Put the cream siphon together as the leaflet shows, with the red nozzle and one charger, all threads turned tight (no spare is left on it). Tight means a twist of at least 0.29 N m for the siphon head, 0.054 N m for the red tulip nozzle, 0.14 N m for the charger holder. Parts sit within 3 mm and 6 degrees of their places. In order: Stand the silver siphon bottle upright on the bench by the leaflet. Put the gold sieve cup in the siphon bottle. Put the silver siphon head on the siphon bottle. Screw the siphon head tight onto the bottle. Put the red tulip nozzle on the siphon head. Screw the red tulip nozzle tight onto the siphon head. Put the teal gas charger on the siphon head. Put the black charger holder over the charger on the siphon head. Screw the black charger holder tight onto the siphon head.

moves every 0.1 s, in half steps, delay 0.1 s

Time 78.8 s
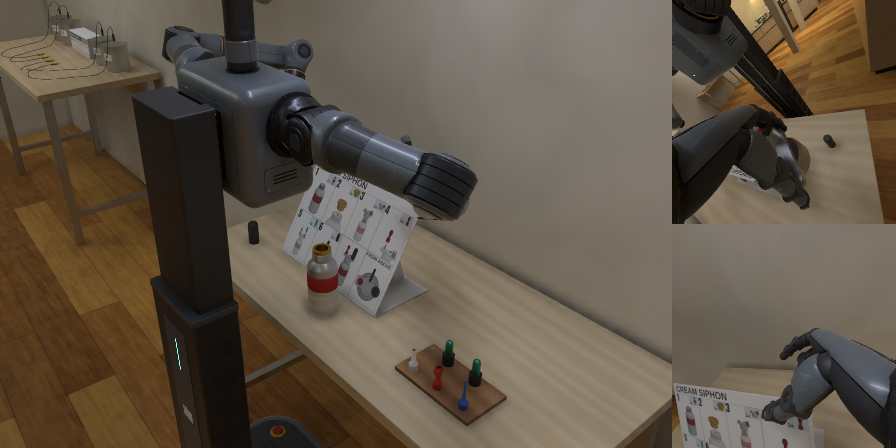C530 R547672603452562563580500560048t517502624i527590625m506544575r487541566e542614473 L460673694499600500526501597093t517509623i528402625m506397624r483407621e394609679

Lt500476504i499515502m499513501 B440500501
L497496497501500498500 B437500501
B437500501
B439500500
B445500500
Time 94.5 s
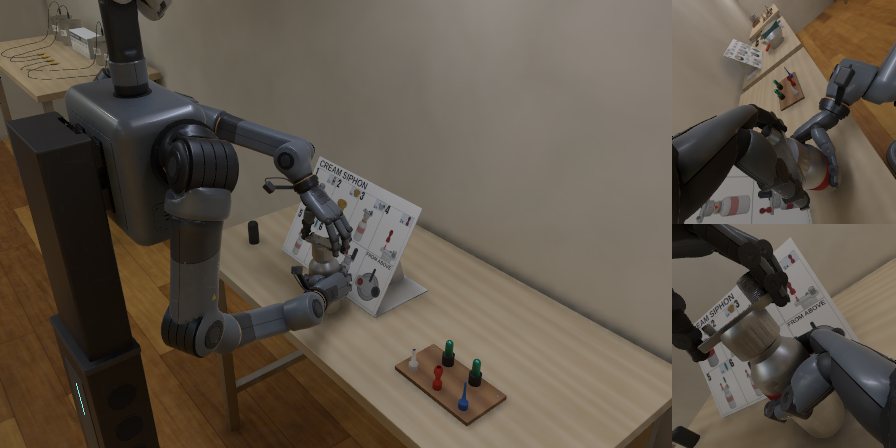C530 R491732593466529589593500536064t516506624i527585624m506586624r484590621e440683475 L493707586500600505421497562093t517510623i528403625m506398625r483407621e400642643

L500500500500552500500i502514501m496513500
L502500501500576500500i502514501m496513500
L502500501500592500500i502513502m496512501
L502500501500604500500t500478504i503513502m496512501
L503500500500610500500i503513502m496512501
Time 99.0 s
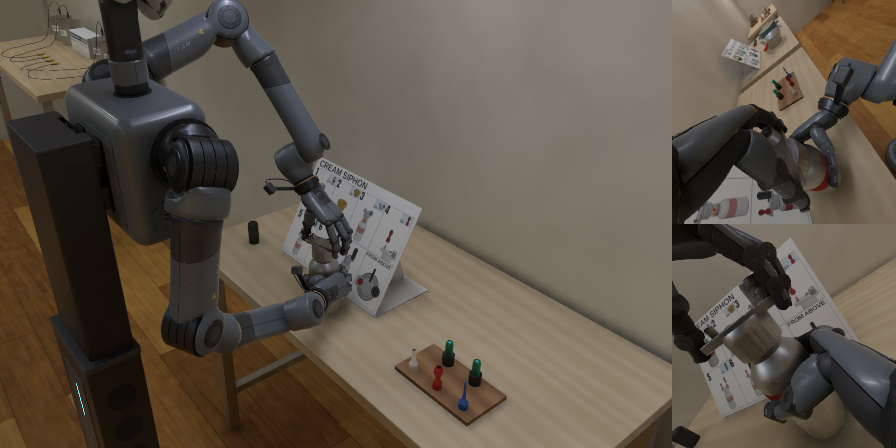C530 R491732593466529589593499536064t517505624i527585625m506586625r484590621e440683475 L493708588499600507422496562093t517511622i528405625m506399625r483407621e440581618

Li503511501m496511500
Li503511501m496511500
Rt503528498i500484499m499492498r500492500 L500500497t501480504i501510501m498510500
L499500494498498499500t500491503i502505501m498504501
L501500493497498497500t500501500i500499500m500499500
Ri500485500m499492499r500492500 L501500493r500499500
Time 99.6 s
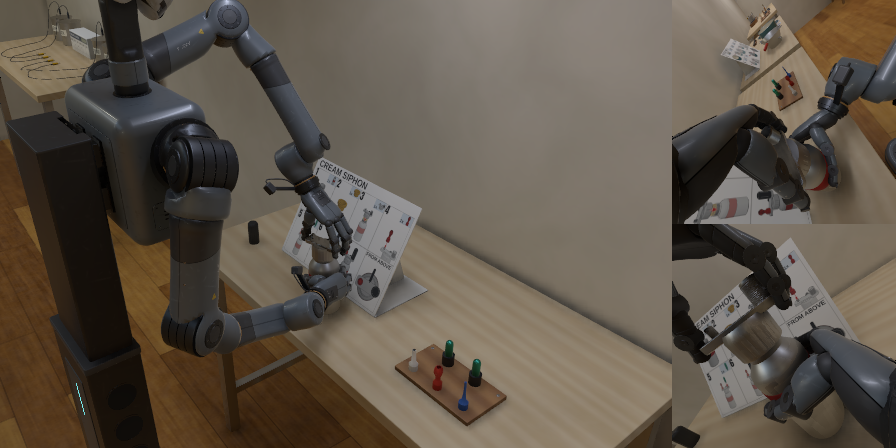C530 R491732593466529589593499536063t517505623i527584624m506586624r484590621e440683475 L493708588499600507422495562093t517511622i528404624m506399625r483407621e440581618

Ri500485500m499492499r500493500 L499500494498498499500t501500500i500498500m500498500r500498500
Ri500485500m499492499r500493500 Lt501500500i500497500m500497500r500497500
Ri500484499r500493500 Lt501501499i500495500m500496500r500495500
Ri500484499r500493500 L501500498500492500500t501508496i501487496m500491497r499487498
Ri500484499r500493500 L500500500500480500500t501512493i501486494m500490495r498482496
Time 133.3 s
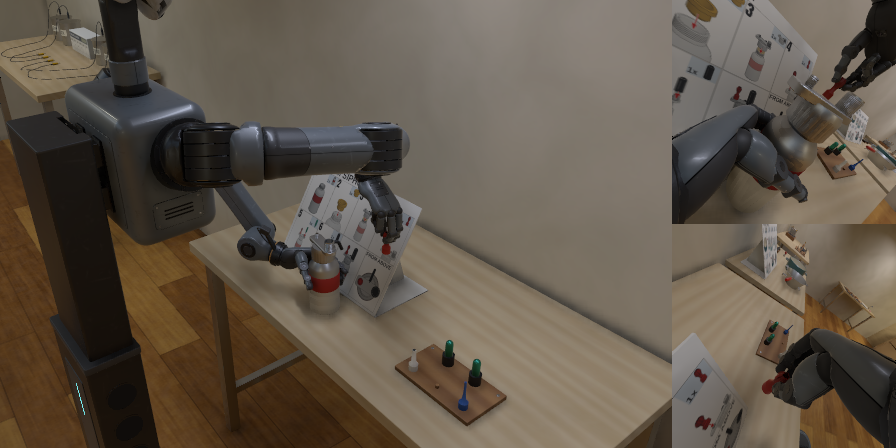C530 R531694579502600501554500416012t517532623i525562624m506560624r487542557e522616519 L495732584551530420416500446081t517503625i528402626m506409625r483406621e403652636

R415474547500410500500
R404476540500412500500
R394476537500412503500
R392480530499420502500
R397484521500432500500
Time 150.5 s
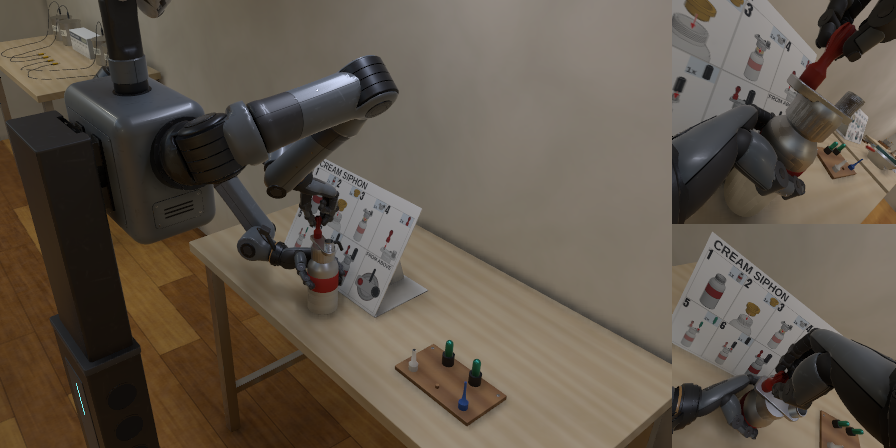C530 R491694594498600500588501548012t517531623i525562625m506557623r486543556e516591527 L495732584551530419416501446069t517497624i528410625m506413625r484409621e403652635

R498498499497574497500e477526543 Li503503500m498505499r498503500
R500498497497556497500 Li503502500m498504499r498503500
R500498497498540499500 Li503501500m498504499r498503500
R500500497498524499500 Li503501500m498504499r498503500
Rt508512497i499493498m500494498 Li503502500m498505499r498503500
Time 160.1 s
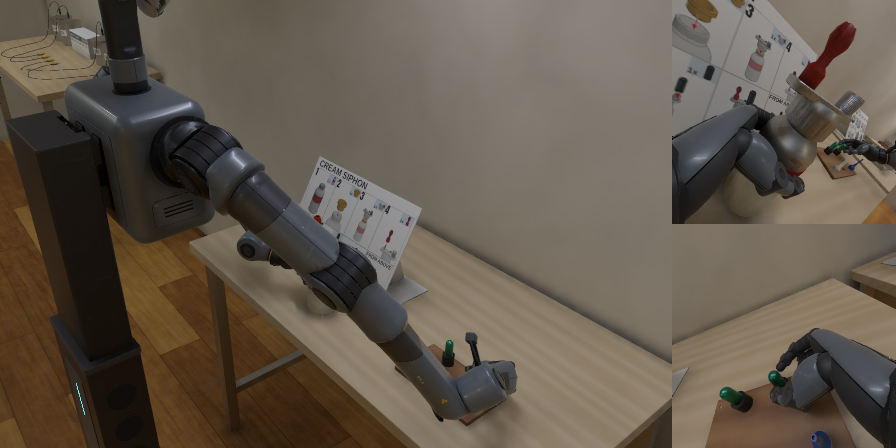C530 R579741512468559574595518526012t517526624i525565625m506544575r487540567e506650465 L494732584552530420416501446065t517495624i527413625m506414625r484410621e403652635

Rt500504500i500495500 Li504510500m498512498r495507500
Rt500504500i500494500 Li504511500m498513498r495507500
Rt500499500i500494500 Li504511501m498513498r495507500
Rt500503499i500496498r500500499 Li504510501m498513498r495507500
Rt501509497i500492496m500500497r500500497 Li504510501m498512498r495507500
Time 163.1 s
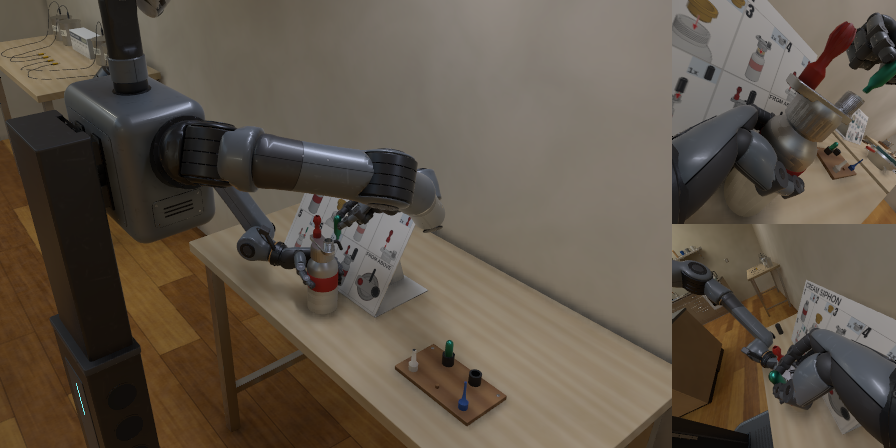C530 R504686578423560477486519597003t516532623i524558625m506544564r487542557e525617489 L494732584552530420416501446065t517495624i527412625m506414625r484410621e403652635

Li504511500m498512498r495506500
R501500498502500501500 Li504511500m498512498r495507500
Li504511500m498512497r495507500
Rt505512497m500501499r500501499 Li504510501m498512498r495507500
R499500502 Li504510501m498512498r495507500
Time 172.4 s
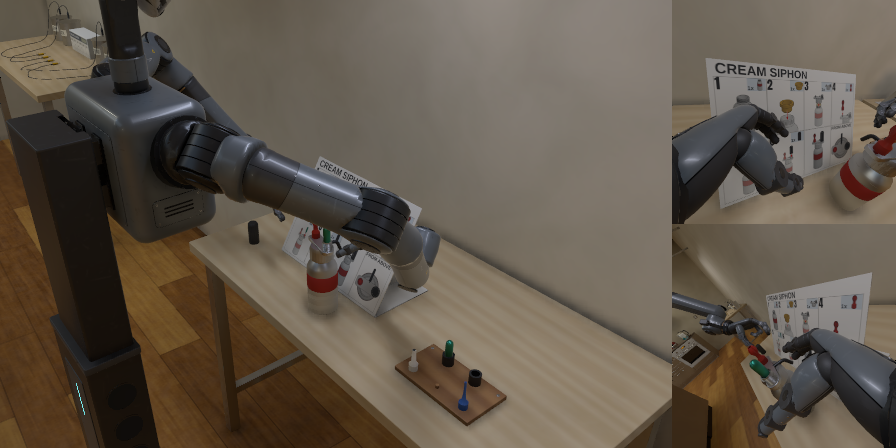C530 R508701571411539522529513595096t516487622i529606623m506607624r482607621e520628473 L470711636538572442416500445062t517492624i527414625m506413625r487460567e383608652

R490578481515556504500 L422520594552500535500t500499500i500501500m500501500
R485572493514552501500 L417528587550500534500t500502500
R483568502511548499500 L415536581549500532500
R478564511508542499500 L415544572543500530500
R476556517507536498500 L422544557534500525500
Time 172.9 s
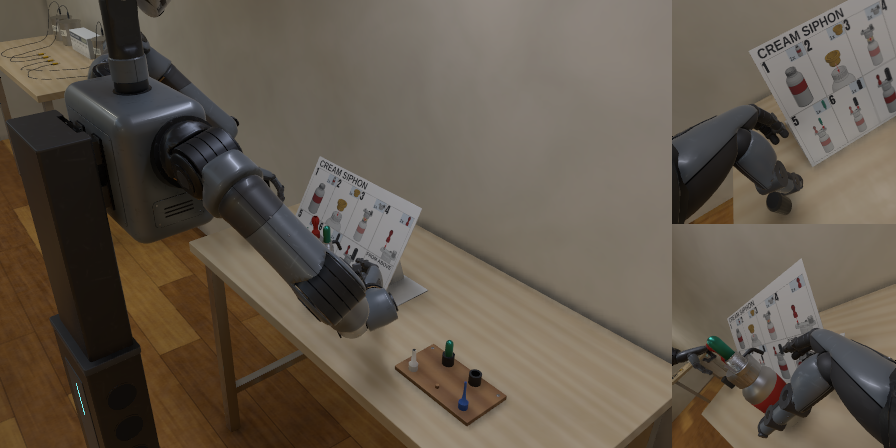C530 R506720569431531565569504572096t516487622i529606623m506607624r482607621e501649456 L448719662512598483417501445060t517491624i527415625m506415625r487460566e370602651

R478548521505530497500 L440546541526498519500
R483538520504522498500 L461544525520498511500
R490522515 L483530512511500506500
L497512503
hold
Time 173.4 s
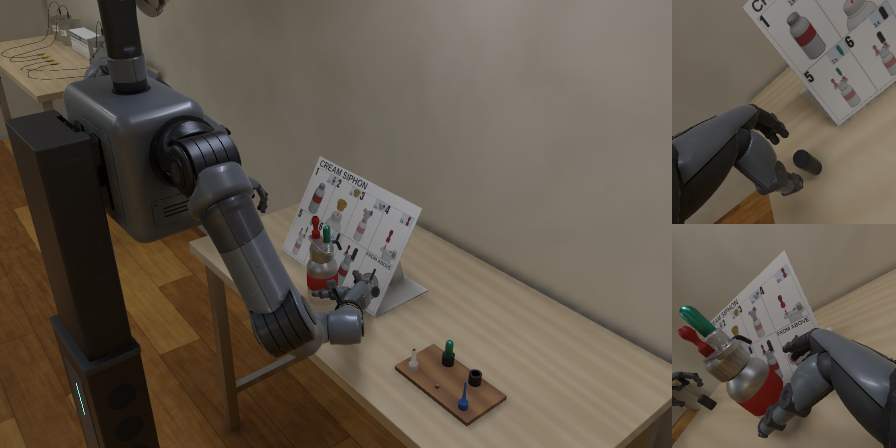C530 R501729574445530578582500558096t516487622i529606623m506607624r482607621e483665455 L436729670501600500417501444060t517491624i527415625m506415625r487460566e361611649

hold
hold
hold
hold
R499500502
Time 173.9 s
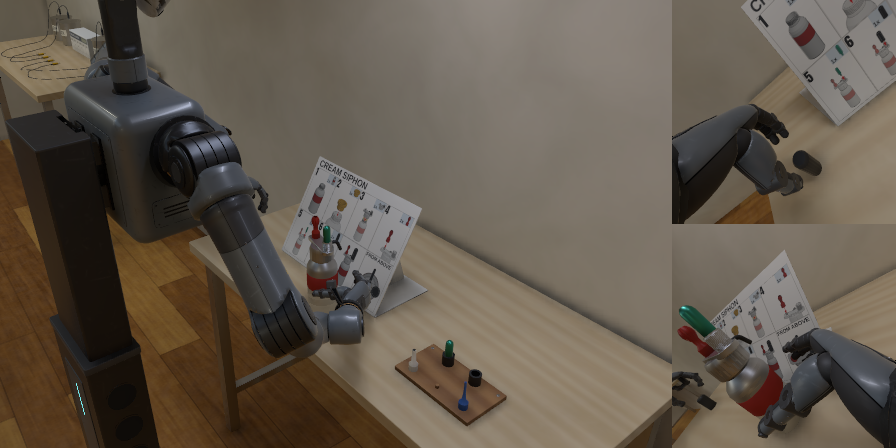C530 R501729574445529578581500558096t516487622i529606623m506607624r482607621e483666455 L436729670501600500417501445060t517491624i527415625m506415625r487460566e362611649

hold
hold
R487502523t501501500i500499500m500499500r500499500 L501514496m500501500
R472506547t501503501i500498501r500498500 L505530494t500496500i500504500m500505500
R462510559t500508503i500495502m500496501 L505540494e500544497
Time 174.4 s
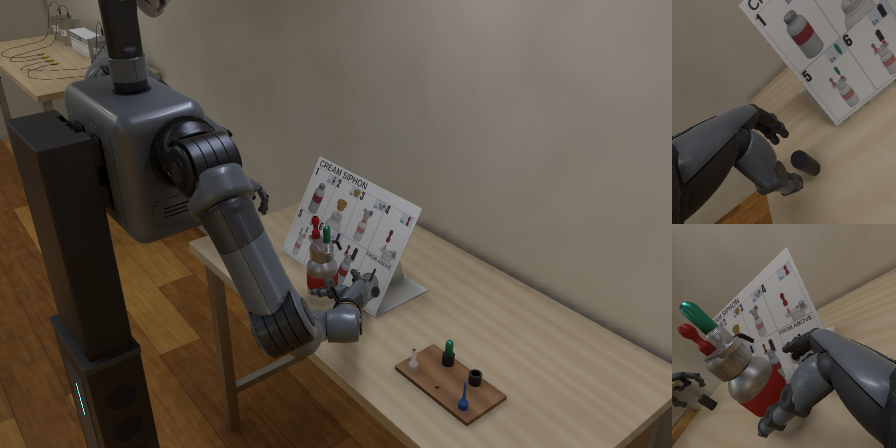C530 R499730578444529578581500558096t517488622i529605624m506607624r482606621e482667456 L437731669500600500417501445060t517491624i527415625m506415625r487460566e362612649

R462514559t500500501i500499500m500499500 L504542498t500496500i500504500m500505500e497548495
R465512552 L498536499t500496500i500505500m500505500e495542493
R470510543 L500526500t500496500i500505500m500505500e497528495
R482506524 Lm500503500e500518497
R494502508500502500500t500499500 L500504500
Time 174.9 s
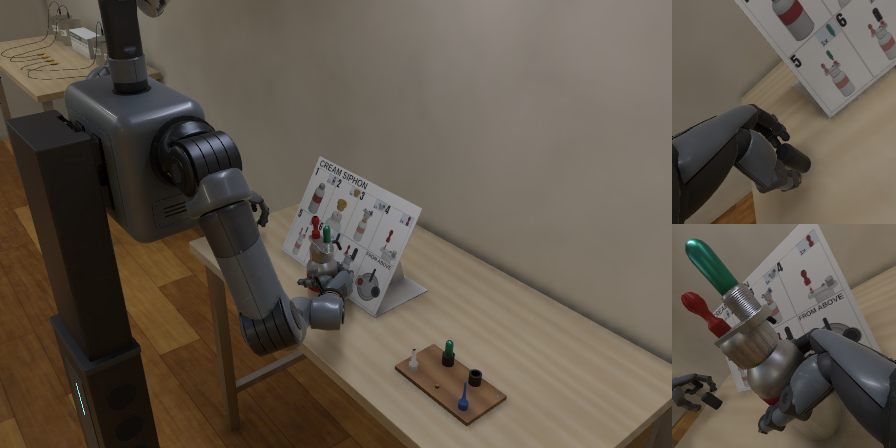C530 R490733591444529578581500558096t517490622i528600625m506605624r482605621e476675466 L437740669501600500417501445046t517485624i526422625m506423625r487460566e362622648

Ri501505498 L500500500t500490499i500505499m500505499r500499498
Ri501506498 Lt500499500i500502500m500501500r500499500
Li500499500m500499500r500500501
Li500498500
R503500500i500502499
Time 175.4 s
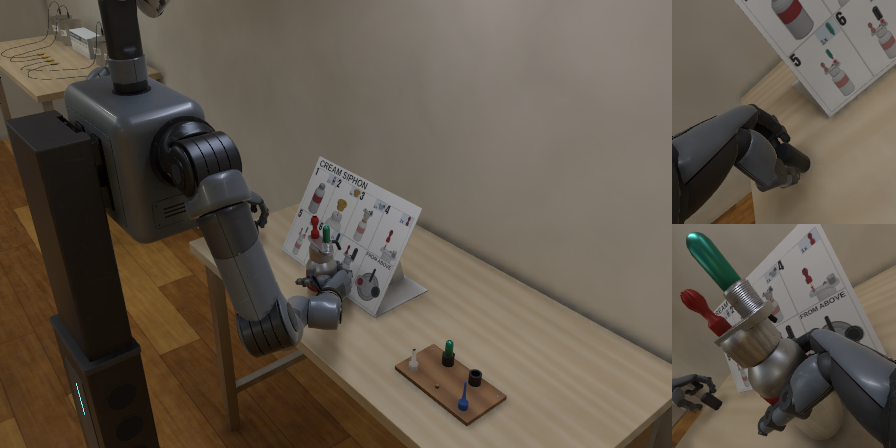C530 R490733592445529578582500557096t517489622i529604624m506605624r482605621e474676467 L437741669501600500417501445041t517482624i526424625m506425624r487460566e362623648

R504502498
Ri500501500
hold
hold
R498498499t500510501i499494500m500494500r500495500 Lt500493500i500505500m500505500
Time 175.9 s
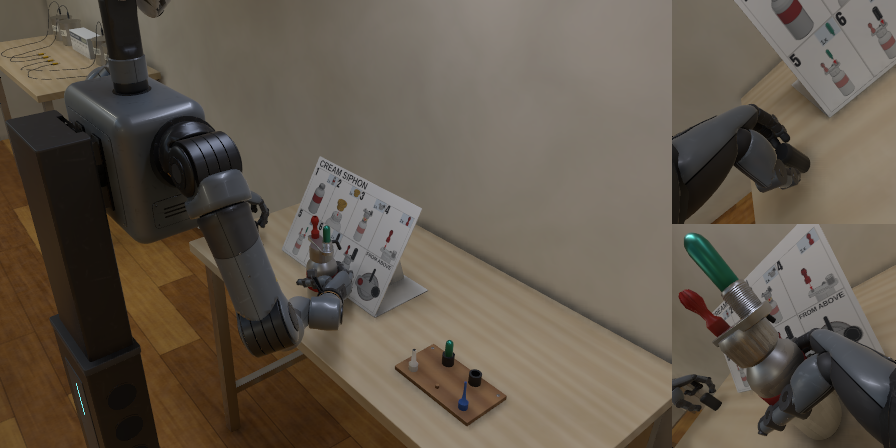C530 R490733591445529578582500557096t517489622i529604624m506605624r482605621e475676467 L437741669501600500417501445043t517483624i526424624m506424625r487460567e362623648

R498496499t500516501i499488501m500489500r501489500 L501498498t500488500i499510500m500511500
Rt500515501i499487500m500488500r501489500 Lt500488500i499511500m500512500
Rt500506500i499488500m500488500r501489500 Lt500497499i500501500m500501500
Rt500496500i499489500m500488500r501489500 Lt500493498i500502499m500501499r500500498
Ri500495500m500488500r501489500 Lt501486496i500504499m500504498r500500497
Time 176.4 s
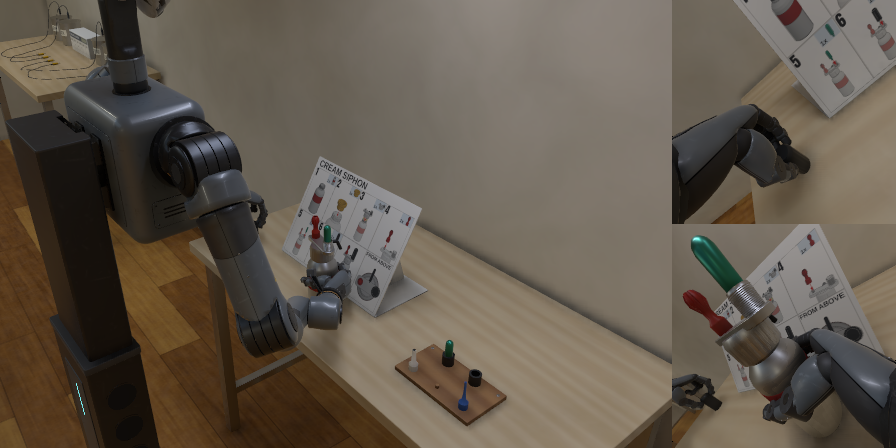C530 R490732591445529578582500557071t517502623i527589625m506591624r483591621e474675466 L438740668501600500417501445028t517475624i526431625m506431625r487460567e362623648

Rt500512500i500499500m500501500r500500499 Lt501484496i499508498m500507497
Rt501523500i500497500r500501500 Lr500500497
Rt501530499i500494500m500503500r500500499 Lt501485496i499510498m500509497r500500497
Rt501521499i499492500m500498500r500498500 Li499509498r500500497
Rt501518499i499490500m500495499 L500496500m500508498r500500497
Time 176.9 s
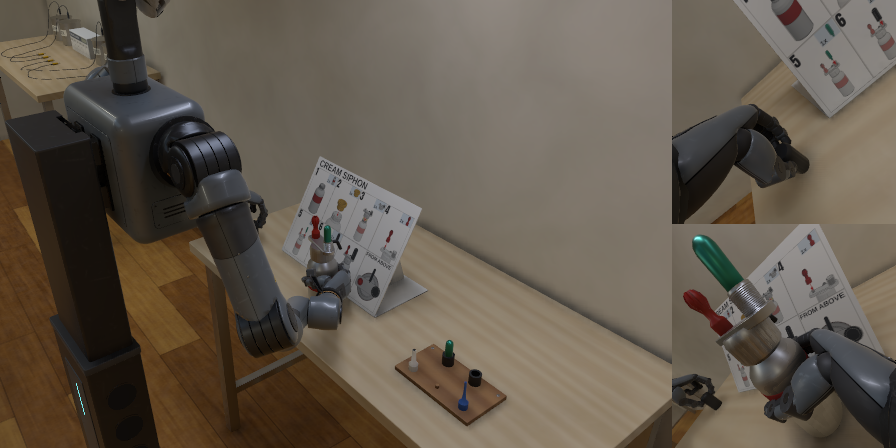C530 R490732591445529578582500557066t517507623i527587624m506590625r483591621e474675466 L437740668501600500417501445024t517472623i525432624m506432624r487460562e362623648

Ri499489500r500496501 L500478500502496501500e483492496
Rt501516500m500496500 L500454497502488501500r500499497e475478495
Rt501517500 L498430493500478500500
L499410492500468500500
L497390485502452501500t502485496r500499499
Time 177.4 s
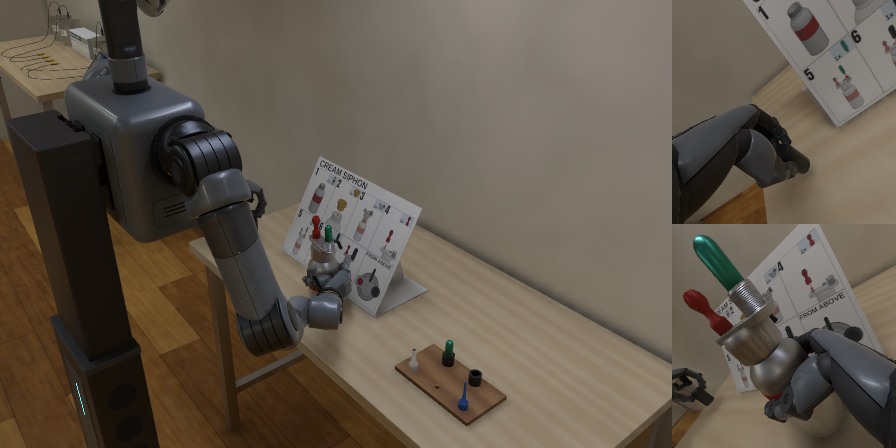C530 R490732591445529578582500557065t517506623i527587624m506589625r483591621e474675466 L437729668500600501424501435024t517472623i525432624m506432624r487459558e357618647

L498378477502436501500
L497378469500428500500
L496386463500424500500r500499499
Rt502517499r500497500 L497396456500420503500
L500406453500418503500
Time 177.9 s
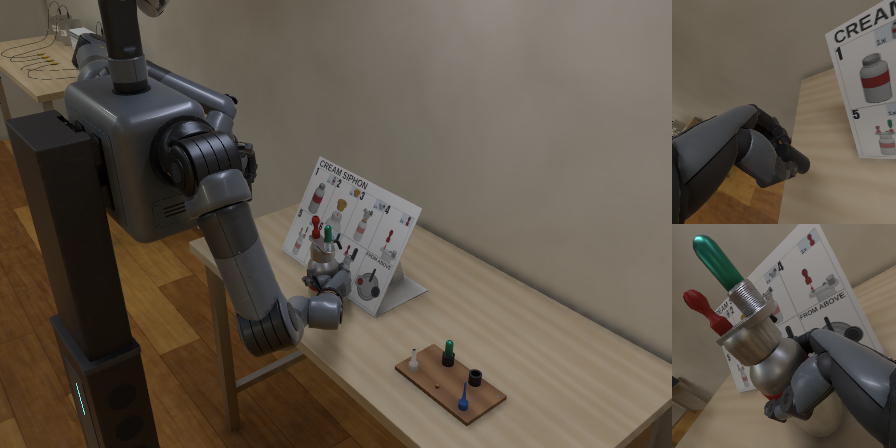C530 R490732591445529578582500557065t517506623i527587624m506589625r483591621e475675467 L436698661500600501476501403024t517472623i525432624m506432624r486458557e352606645

L502410447499414502500
Re501500498 L503416443499412502500e566520523
Re501500498 L507424441497414503500e579520524
L511430439496416502500e587502520
L514442439497422500500e586464512
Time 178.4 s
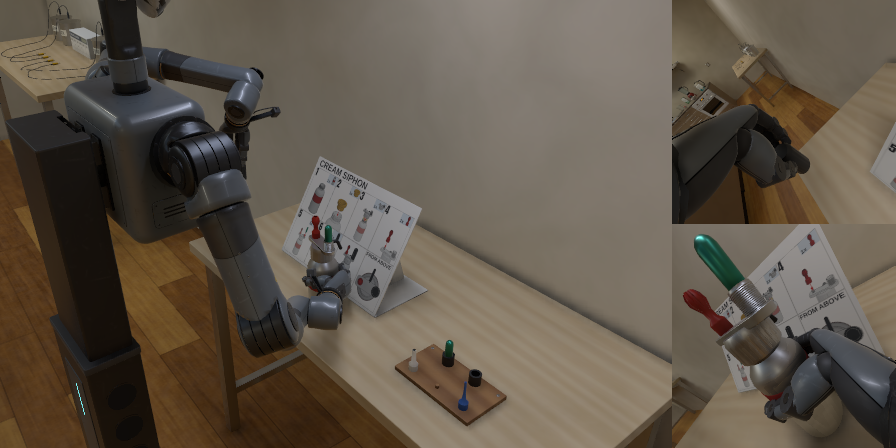C530 R490732591445529578582500557065t517507623i527587624m506589625r483591621e474675466 L437675646499600499552500414024t517472623i525432624m506432624r486457556e365609650

L514452442499428502500e583440506
L518454440499426502500e574446501
L522454435497420500500e565458497
L526460431497416500500e560464493
L533464429497416500500e553456489
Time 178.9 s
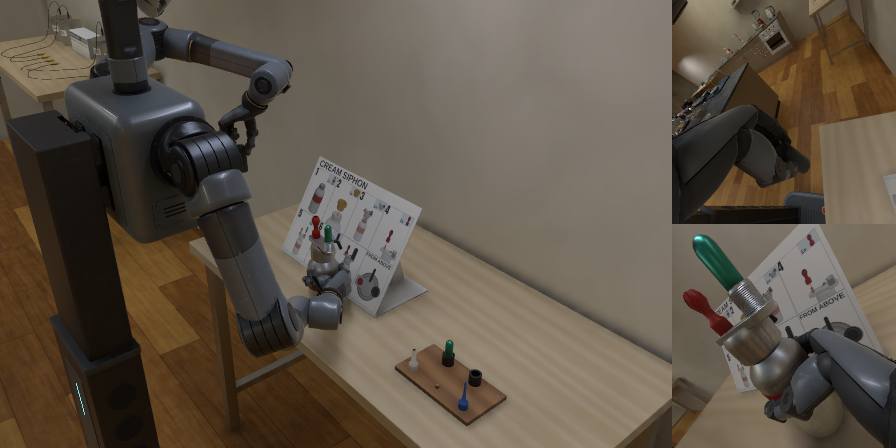C530 R490732591445529578582500557065t517507623i527587624m506589625r483591621e474675466 L441662630500600499595500469024t517472623i525432624m506432624r486457556e385598652

L540468427497414500500e546460489
L545474426497412500500e535482492
L551480425497410500500e531498494
L557488428498408499500e520508498
L566494430498408499500e518516500
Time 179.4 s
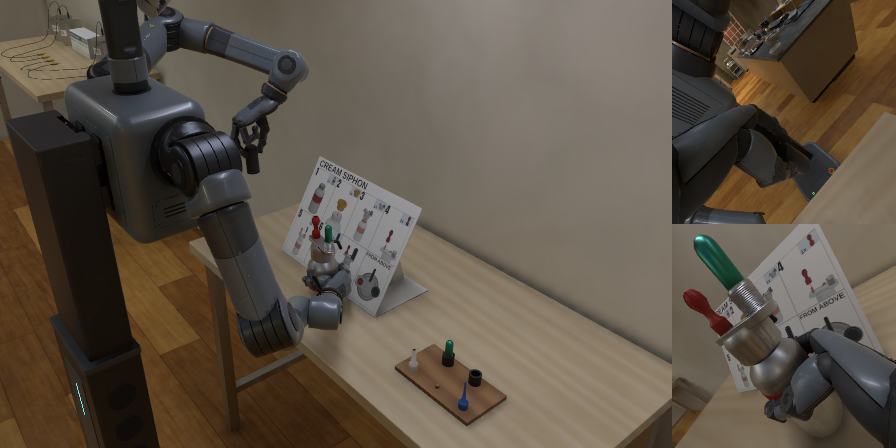C530 R490732591445529578582500557065t517507623i527587624m506589625r483591621e475675466 L452655611501600499589500546024t517472623i525432624m506432624r486457556e396591649

L574500429498408499500e521520499
L583506431497408500500
L589514433497408500500
L598526438500410500500
L605536442500412500500
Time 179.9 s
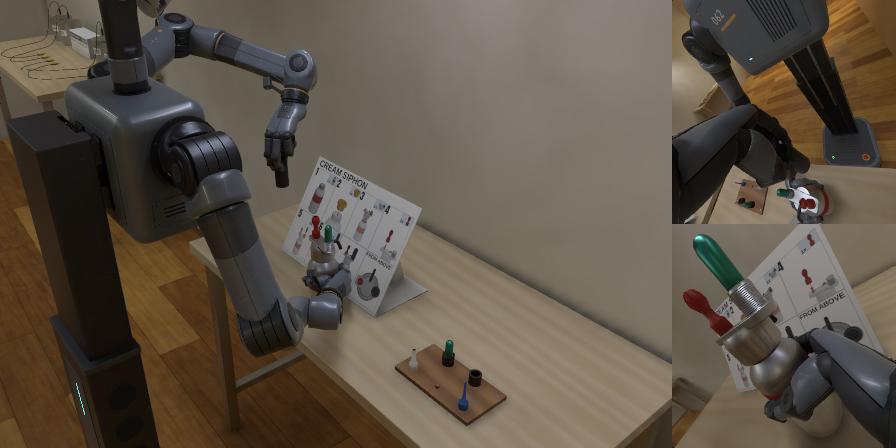C530 R490732591445529578582500557065t517507623i527587624m506589625r483591621e475675466 L472656592501600500526500597024t517472623i525432624m506432624r486457556e402595649

L603546450498420499500
L592554464497432497500
L567558478497448497500
L542554490498466499500
L521538497500480497500
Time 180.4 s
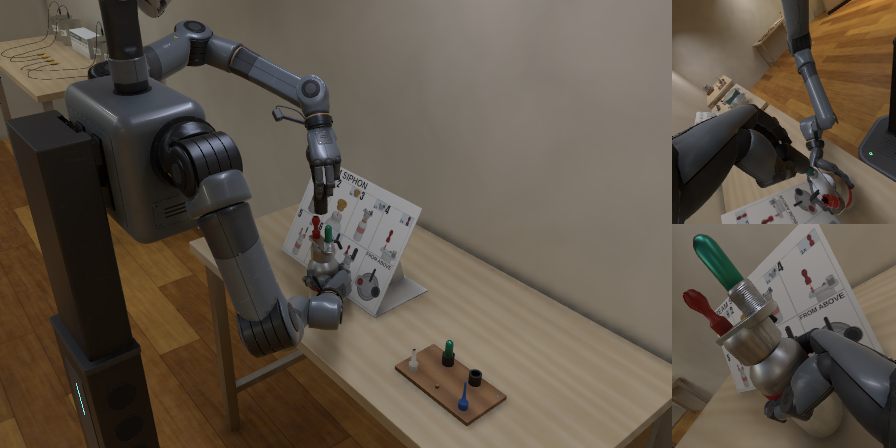C530 R490732591445529578582500557065t517507623i527587624m506589625r483591621e474675466 L494669582500600500467500594024t517472623i525432624m506432624r486457556e413599646

hold
hold
hold
L507512498498500499500
L513526497496500499500
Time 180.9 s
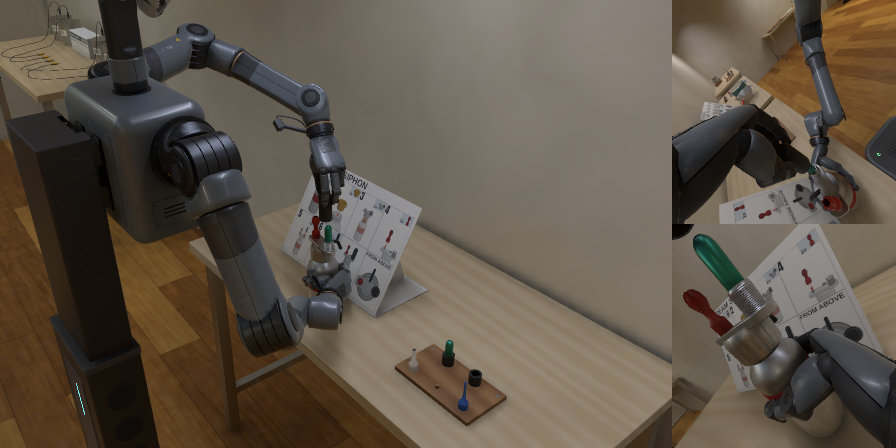C530 R490732591445529578582500557065t517507623i527587624m506589625r483591621e475675466 L495673582501600500461501592024t517472623i525432624m506432624r486457556e414600645

L510536498t500485496
L506538499
L500538500
L498536499
L500522500
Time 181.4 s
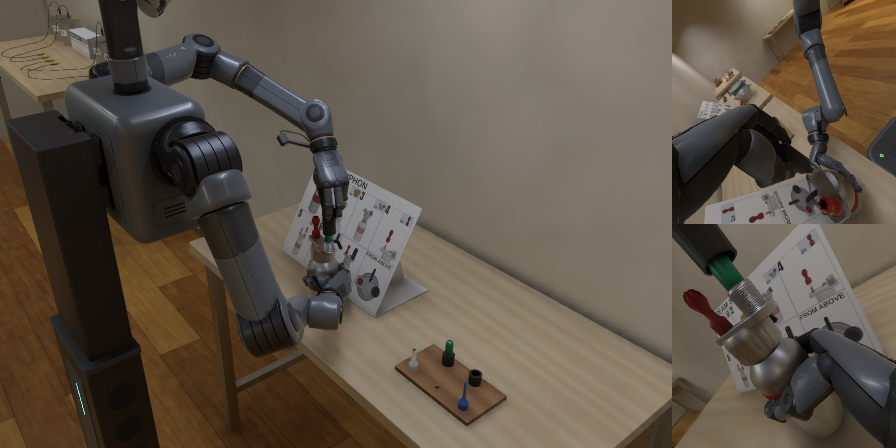C530 R490732591445529578582500557065t517507623i527587624m506589625r483591621e475675466 L497682581501600498462503592024t516472623i525432624m506432624r486457556e416607645

hold
hold
hold
L498502499
L498506499
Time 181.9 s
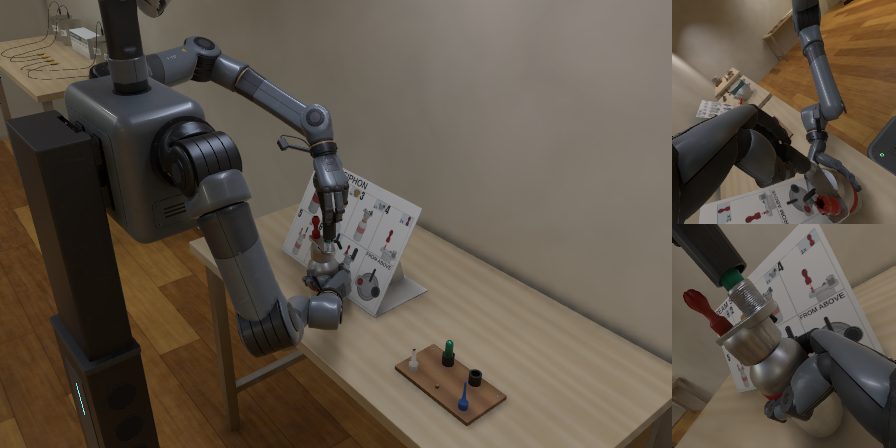C530 R490732591445529578582500557065t517507623i527587624m506589625r483591621e475675466 L497684581501600498461503592024t516472623i525432624m506432624r486457556e417608644

L497510500
L497512500
L498512499
L500512500
L500510500
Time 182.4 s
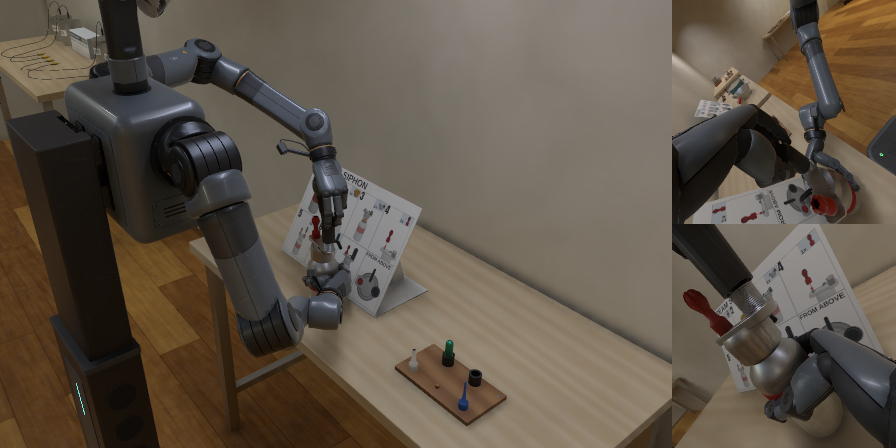C530 R490732591445529578582500557065t517507623i527587624m506589625r483591621e475675466 L497687581501600498462502592024t516472623i525432624m506432624r486457556e417610644

L500510500t502485496m500508497
L500512500
L500512500
L500510500
L500510500
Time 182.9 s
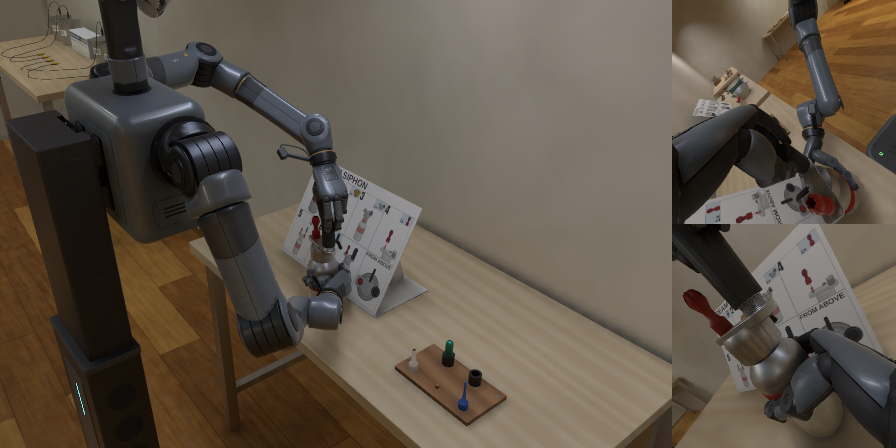C530 R490732591445529578582500557065t517507623i527587624m506589625r483591621e475675466 L497690581501600498462502592024t517472623i525432624m506432624r486457556e417611644

L500510500
L500500500
hold
hold
hold
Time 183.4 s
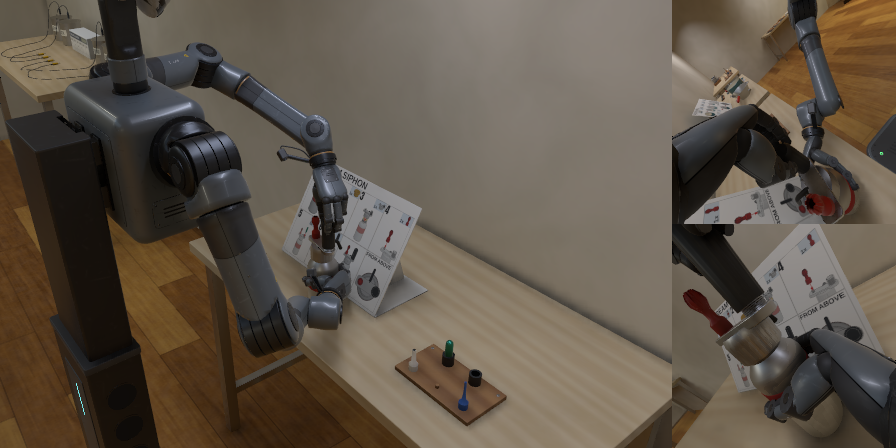C530 R490732591445529578582500557065t517507623i527587624m506589625r483591621e475675466 L497691581501600498462502592024t517472623i525432624m506433624r486457556e417612644

hold
hold
L499500502500516500500
L499500502500538500500
L502502501500566500500
L502502501500590500500
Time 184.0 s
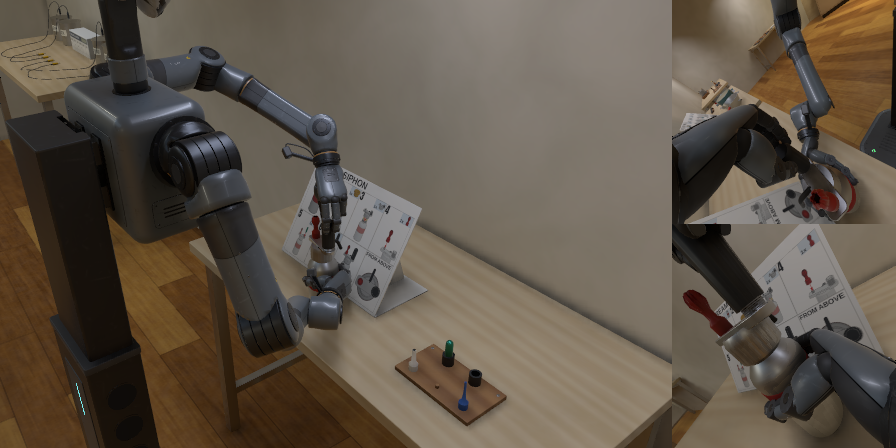C530 R490732591445529578582500557065t517507623i527587624m506589625r483591621e475675466 L497691581501600498480502598024t517472623i525432624m506433624r486457556e419614643

L501502498500604500500
L501502498500606500500
L500504497500608500500
L498504499501608498500
L497504497501608498500
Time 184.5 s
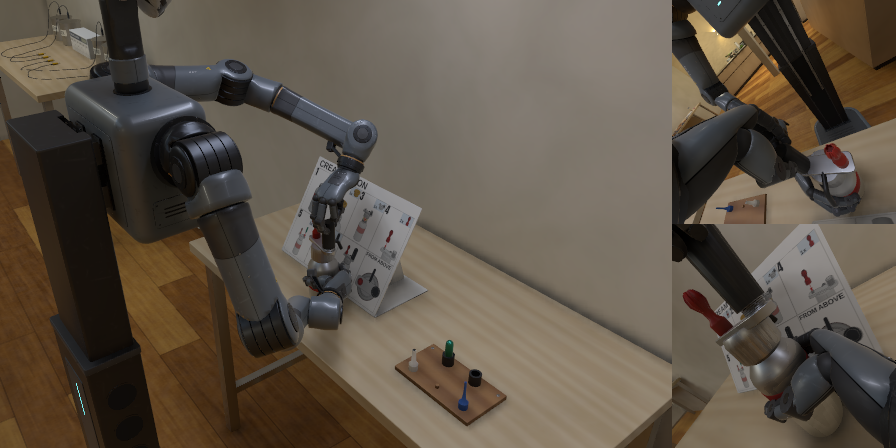C530 R490732591445529579582500557065t517507623i527587624m506589625r483591621e474675466 L497691581498600497568503573024t517473623i525432624m506433624r486457556e438618627

L497504497501606498500
L497504497501608498500
L497504497501608498500
L497504497501608498500
L497504497501604498500
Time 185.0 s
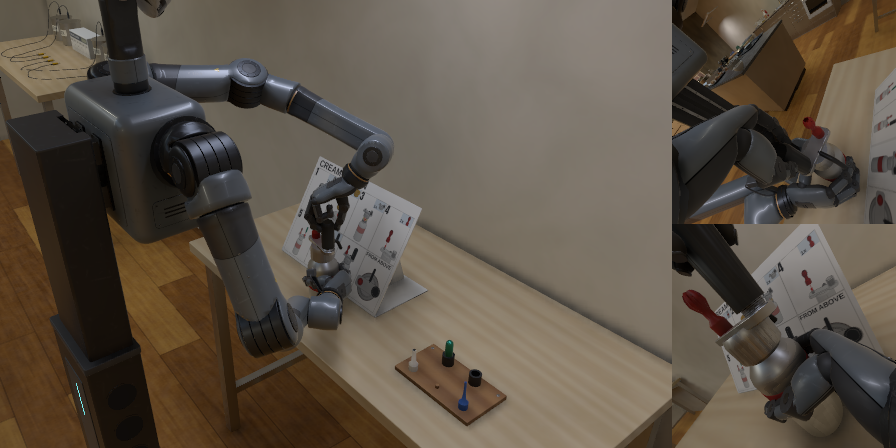C530 R490732591446529579582499557065t517507623i527587624m506589625r483591621e474676466 L497690581498600499599502484024t518473623i525432624m506433624r486457556e450613609

L497504500501578498500
L497504500500552500500
L497504500500540500500
L497504500501536498500e502478494
L497504500501536498500
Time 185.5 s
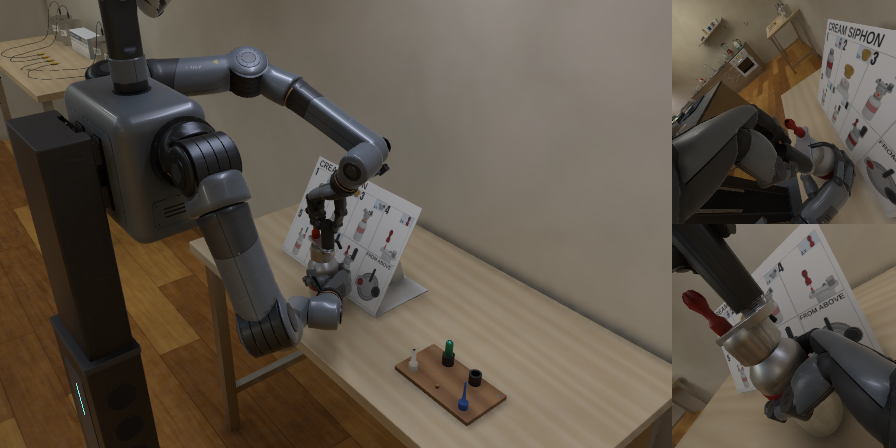C530 R490732591446529579582499557065t517507623i527587624m506589625r483591621e474676466 L497690581498600501573503432024t518473623i525432624m506433624r486457556e452605605

L497504497498540499500
L497504500498564499500
L497504500500590497500
L496504499500604497500
L496504499500608497500
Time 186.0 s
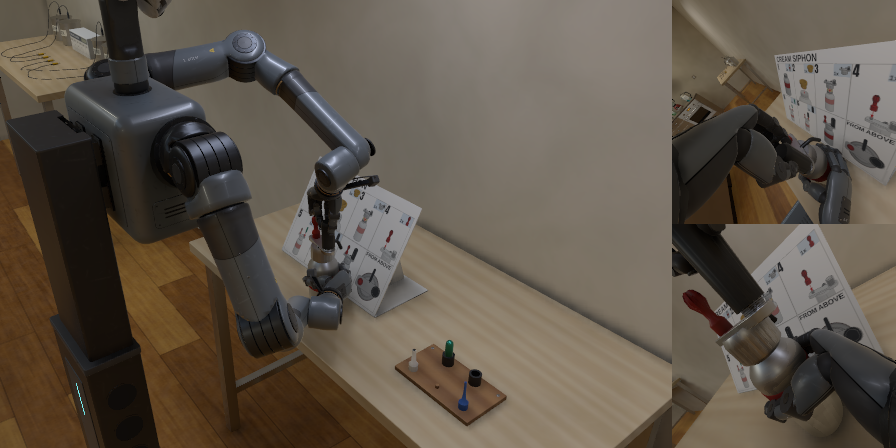C530 R490732591446529579582500557065t517507623i527587624m506589625r483591621e474676466 L497691581499600502523503403024t518473623i525432624m506433624r486457556e451596606

L496504499498608499500t499485496m500506498
L494504501498610499500e470442527
L496502502498608499500
L494502501498608499500
L496502499498608499500
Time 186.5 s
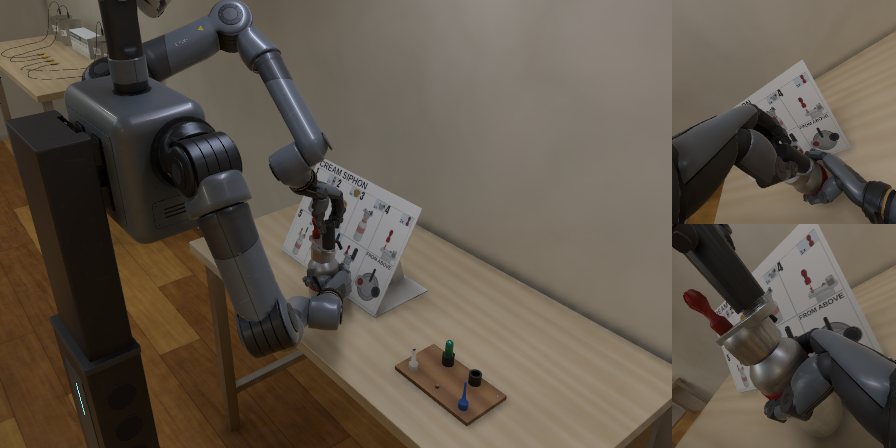C530 R490733591445529578582500557065t517507623i527587624m506589625r483591621e474675466 L497691581501600503431503428024t517473623i525432624m506433624r486457556e444582612

L497502500497608497500e454464540
L497502500497608497500
L497502500497608500500
L498502499497606500500
L500502497498606499500
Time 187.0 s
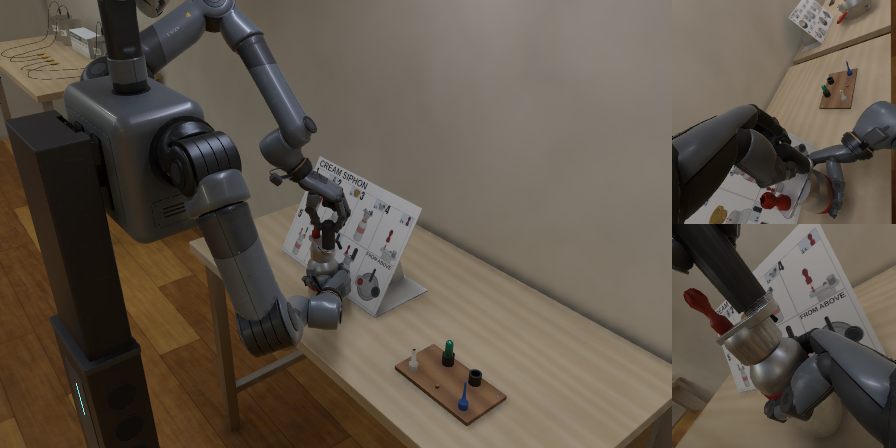C530 R490732591445529578582500557065t517507623i527587624m506589625r483591621e475675466 L497691582502600501402502518024t517473623i525432624m506433624r486457556e434572620

L500502497498608499500
L498504499497608500500e531508466
L497504500499608502500e540520458
L496502499497602500500e540530461
L496502499499564502500
